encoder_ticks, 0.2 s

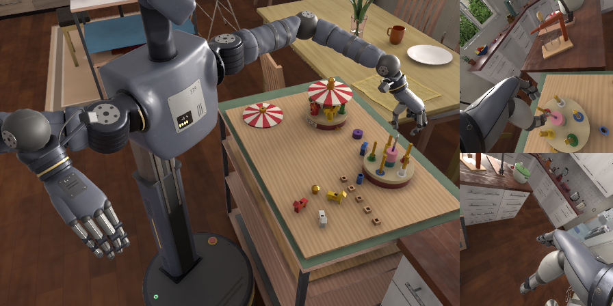R joints 68 123 -36 132 112 -71 20, 304 -408 1329, 0 0 -100, 100 0 0, 96, tips 15 -12 123, 21 106 124, 4 106 125, -13 107 122, -28 104 102. L joints 91 79 -104 80 91 -39 11, 565 548 1082, 3 -9 -100, -99 -15 -1, 41, tips 15 -19 124, 23 -74 125, 7 -75 125, -10 -41 64, -22 -40 58. Torso joints 846. Base. Camera 796 -569 1903, -51 54 -67, 76 65 -5
2817,3453,1644,3552,3319,1236,2275,96,15,-12,123,21,106,124,4,106,125,-13,107,122,-28,104,102,3079,2947,868,2953,3081,1605,2176,41,15,-19,124,23,-74,125,7,-75,125,-10,-41,64,-22,-40,58,846,0,0,2048

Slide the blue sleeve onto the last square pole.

2816,3452,1645,3552,3318,1236,2276,96,15,-12,123,21,106,124,4,106,125,-13,107,122,-28,104,102,3080,2988,871,3091,2984,1588,2229,41,15,-19,124,23,-75,125,7,-75,125,-10,-41,65,-22,-40,58,846,0,0,2048
